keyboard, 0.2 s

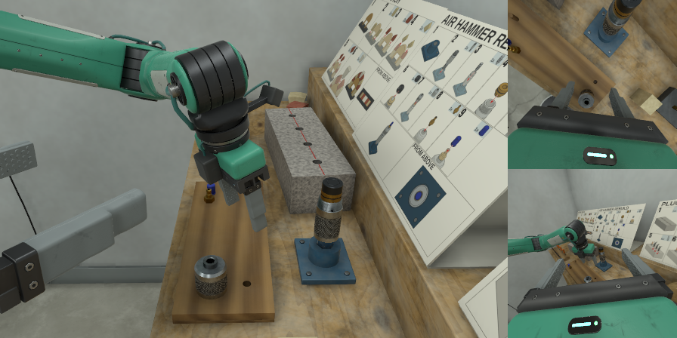R -126 146 244, 56 7 83, 83 0 -56, 110. L -10 346 509, 20 97 12, 53 -1 -85, 68. Base. Camera 498, 1 48 88, 100 -1 0

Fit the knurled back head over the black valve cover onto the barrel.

L> a30 f20 s17 k4 q13 j5
